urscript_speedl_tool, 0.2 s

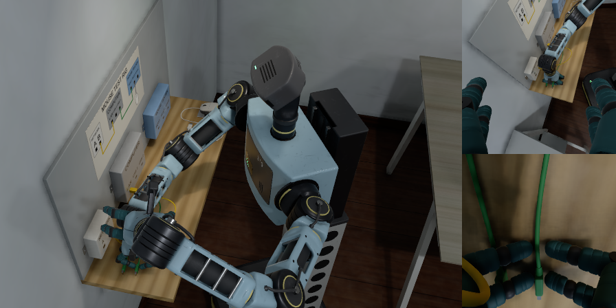R -250 1343 820, -1 100 -5, 99 0 -10, 10, tips 19 -13 109, 19 13 109, -19 13 109, -19 -13 109. L -168 829 606, -30 67 68, 95 29 14, 112, tips 19 66 131, 19 -66 131, -19 -66 131, -19 66 131. Base. Camera 1338, 2 72 70, 100 -3 0

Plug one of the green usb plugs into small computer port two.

speedl(in_tool([0.000, 0.000, 0.000, 0.00, 0.00, 0.00]), a=5) # right
rq_move(250) # right
set_thumb([0.000, 0.020, 0.000]) # right
set_index([0.000, -0.018, 0.000]) # right
set_middle([0.000, -0.018, 0.000]) # right
set_ring([0.000, 0.019, -0.003]) # right
speedl(in_tool([0.000, 0.000, 0.000, 0.00, 0.00, 0.00]), a=5) # left
rq_move(0) # left
set_thumb([0.000, 0.000, 0.000]) # left
set_index([0.000, 0.000, 0.000]) # left
set_middle([0.000, 0.000, 0.000]) # left
set_ring([0.000, 0.000, 0.000]) # left
set_base([0.000, 0.000, 0.00])
